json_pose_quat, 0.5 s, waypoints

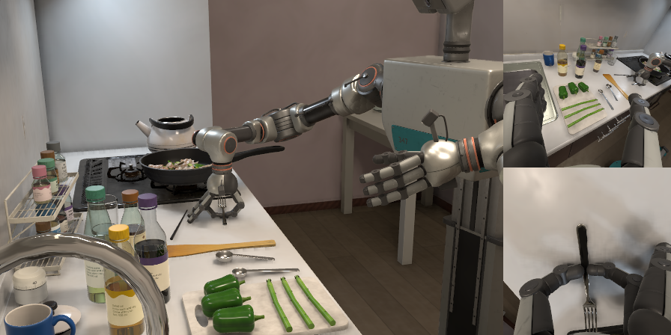R 506 -434 1, 1 -1 -100, 92 -39 1, 3, tips 0 -13 127, 23 98 133, 0 7 129, -23 98 133. L 521 267 319, 64 -71 -29, -71 -69 11, 126, tips 0 76 145, 23 -74 147, 0 -74 147, -23 -74 147. Base. Camera 1205 1059 621, -45 -85 -27, -88 48 -2
{"right": {"position": [0.506, -0.434, 0.001], "rotation": [0.005, 0.834, 0.552, 0.002], "gripper": 0.003, "thumb": [0.000, -0.013, 0.127], "index": [0.023, 0.098, 0.133], "middle": [0.000, 0.007, 0.129], "ring": [-0.023, 0.098, 0.133]}, "left": {"position": [0.521, 0.267, 0.319], "rotation": [0.275, 0.751, -0.281, 0.531], "gripper": 0.126, "thumb": [0.000, 0.076, 0.145], "index": [0.023, -0.074, 0.147], "middle": [0.000, -0.074, 0.147], "ring": [-0.023, -0.074, 0.147]}, "base": [0.000, 0.000, 0.000]}

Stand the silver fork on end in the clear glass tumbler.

{"right": {"position": [0.538, -0.439, 0.066], "rotation": [0.057, 0.861, 0.501, 0.075], "gripper": 0.000, "thumb": [0.000, -0.011, 0.127], "index": [0.023, 0.093, 0.137], "middle": [0.000, 0.005, 0.128], "ring": [-0.023, 0.093, 0.137]}, "left": {"position": [0.521, 0.267, 0.320]}}
